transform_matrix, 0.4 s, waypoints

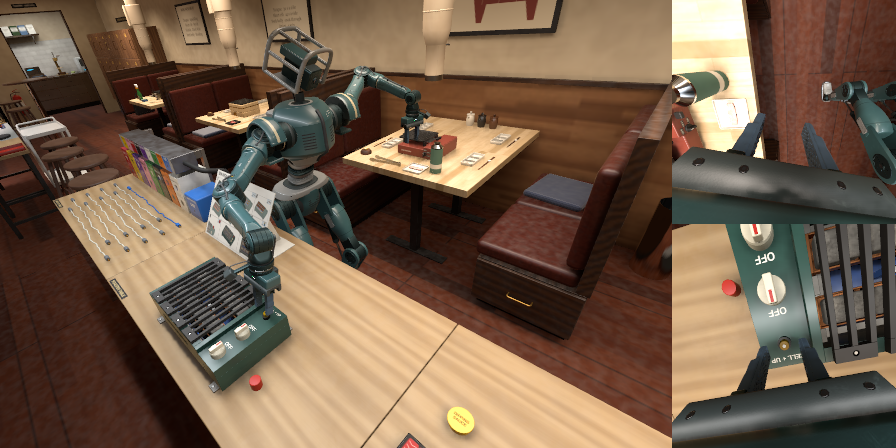R 494 -612 134, 0 -19 -98, -100 0 0, 41. L 223 536 222, -1 1 -100, -26 -97 0, 52. Base. Camera 1150 -902 814, -62 57 -54, 71 69 -9
right matrix: 0.003 -1.000 0.001 0.494 -0.982 -0.003 -0.187 -0.612 0.187 0.000 -0.982 0.134; gripper: 0.041
left matrix: 0.966 -0.258 -0.006 0.223 -0.258 -0.966 0.005 0.536 -0.007 -0.004 -1.000 0.222; gripper: 0.052
base: 0.000 0.000 0.000

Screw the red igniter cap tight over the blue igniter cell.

right matrix: 0.003 -1.000 0.000 0.495 -0.983 -0.003 -0.186 -0.612 0.186 0.000 -0.983 0.145; gripper: 0.050
